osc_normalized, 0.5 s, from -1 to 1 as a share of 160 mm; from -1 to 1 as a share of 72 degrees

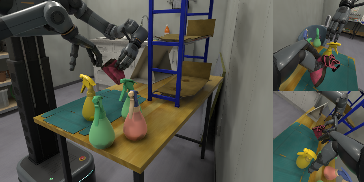R 494 -39 247, -1 0 -100, 7 100 0, 96, tips 17 -13 122, 29 106 124, 6 103 125, -17 101 123. L 508 144 215, -43 -47 -77, -75 67 1, 5, tips 18 -28 124, 24 -50 125, 6 -48 125, -12 -45 120. Base. Camera 1148 -535 413, -58 75 -34, 79 61 -1

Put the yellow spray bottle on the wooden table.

[0.016, 0.027, -0.201, 0.000, 0.000, 0.028, -0.74, -0.001, 0.051, 0.009, -0.009, -0.077, 0.006, 0.000, -0.065, 0.002, 0.001, -0.047, -0.003, 0.000, 0.000, 0.000, 0.000, 0.000, 0.000, 1.00, 0.000, 0.000, 0.000, 0.000, 0.000, 0.000, 0.000, 0.000, 0.000, 0.000, 0.000, 0.000, 0.000, 0.000, 0.000]
